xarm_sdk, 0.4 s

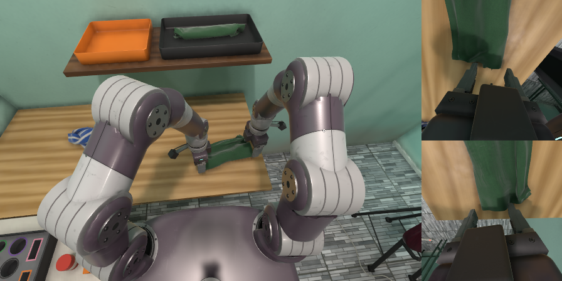R 400 -218 806, 1 0 -100, 98 18 1, 70. L 348 5 806, -1 0 -100, -98 -19 1, 63. Base. Head -6 56. Camera 11 -8 1460, 55 -5 -83, -10 -100 0
right.set_servo_cartesian([399.8, -217.8, 806.4, 179.7, 0.1, 100.1])
right.set_gripper_position(636)
left.set_servo_cartesian([348.5, 4.9, 806.4, 179.4, 0.3, -79.2])
left.set_gripper_position(566)
base.move(0.0, 0.0, 0.0)
head.move(-5.7, 56.1)

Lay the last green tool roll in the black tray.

right.set_servo_cartesian([399.3, -211.2, 776.9, 179.7, 0.0, 101.3])
left.set_servo_cartesian([350.1, 2.8, 777.0, 179.5, 0.3, -78.4])
base.move(0.0, -0.1, 0.0)
head.move(-5.6, 56.1)
